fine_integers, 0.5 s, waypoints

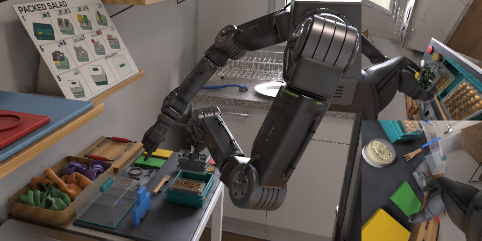R 559 -250 53, 42 -3 -91, 9 100 1, 44, tips 13 1 104, 12 78 105, 6 36 62, -9 34 55, -18 33 50. L 374 -120 130, 42 -4 -91, 10 100 0, 35, tips 13 -6 105, 13 -68 105, 5 -38 53, -8 -35 47, -19 -35 43. Base. Camera 160 960 684, 22 -90 -37, -97 -23 1
55939,-24960,5291,1267,27047,-199,4358,1276,86,10450,1219,7762,10544,558,3647,6211,-867,3400,5540,-1834,3299,4967,37367,-12036,13042,1302,27055,-269,3473,1273,-561,10472,1331,-6817,10522,534,-3770,5301,-836,-3532,4744,-1851,-3504,4302,0,0,0

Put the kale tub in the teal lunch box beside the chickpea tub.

55937,-24915,5300,1261,27045,-203,4385,1274,112,10452,1223,7726,10542,559,3669,6174,-869,3404,5556,-1814,3300,4969,37157,-13833,10687,1311,27021,-329,1919,1391,-3021,10167,1520,-4542,10033,536,-3773,5295,-843,-3544,4737,-1793,-3433,4359,3,-6,-1
